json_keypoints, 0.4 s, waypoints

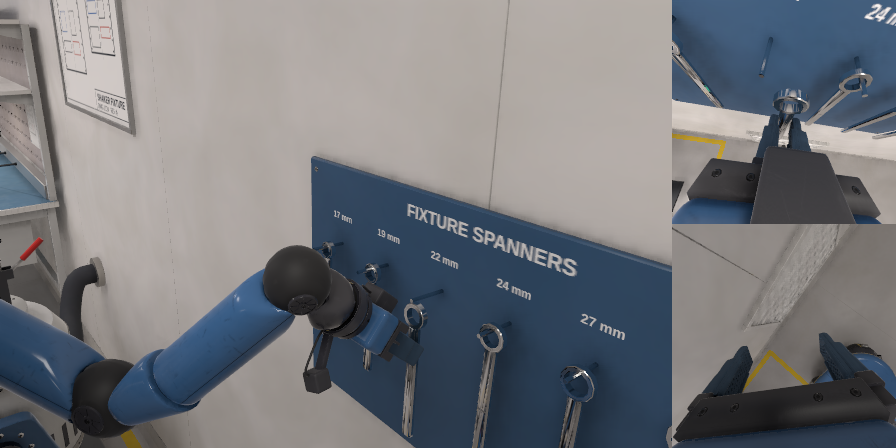R 521 -215 896, 39 0 -92, -65 -71 -27, 94. L 632 -226 1319, 75 -1 -66, 0 -100 1, 17. Camera 154 -706 1732, 57 75 -33, 80 -60 0
{"right": {"points": [474.6, -215.3, 1006.9, 557.7, -174.6, 911.5, 484.1, -256.0, 880.7]}, "left": {"points": [541.4, -225.0, 1398.4, 631.6, -244.5, 1319.4, 631.8, -207.1, 1319.2]}}

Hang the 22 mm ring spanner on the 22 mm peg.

{"right": {"points": [474.2, -215.6, 1006.9, 557.4, -174.9, 911.7, 483.8, -256.3, 880.8]}, "left": {"points": [552.0, -192.5, 1398.5, 642.4, -202.8, 1319.6, 642.4, -182.3, 1319.6]}}
